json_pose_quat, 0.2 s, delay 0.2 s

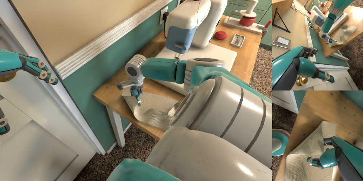R 251 -317 788, -55 35 -76, 64 -41 -65, 27, tips 10 12 82, 16 48 83, 4 48 83, -7 27 44, -14 26 40. L 247 -67 1109, 0 0 -100, -26 97 0, 63, tips 10 8 81, 14 -69 82, 3 -70 83, -8 -70 80, -19 -69 68. Head -55 52. Camera 81 -64 1257, 35 -50 -79, -82 -57 0
{"right": {"position": [0.251, -0.317, 0.788], "rotation": [0.305, -0.824, -0.448, 0.166], "gripper": 0.027, "thumb": [0.010, 0.012, 0.082], "index": [0.016, 0.048, 0.083], "middle": [0.004, 0.048, 0.083], "ring": [-0.007, 0.027, 0.044], "little": [-0.014, 0.026, 0.040]}, "left": {"position": [0.247, -0.067, 1.109], "rotation": [0.001, 0.131, -0.991, -0.001], "gripper": 0.063, "thumb": [0.010, 0.008, 0.081], "index": [0.014, -0.069, 0.082], "middle": [0.003, -0.070, 0.083], "ring": [-0.008, -0.070, 0.080], "little": [-0.019, -0.069, 0.068]}, "head": [-0.960, 0.908]}

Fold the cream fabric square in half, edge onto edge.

{"right": {"position": [0.255, -0.320, 0.787], "gripper": 0.012, "thumb": [0.010, 0.019, 0.082], "index": [0.016, 0.039, 0.083], "middle": [0.004, 0.040, 0.083], "little": [-0.014, 0.026, 0.039]}, "head": [-0.962, 0.905]}
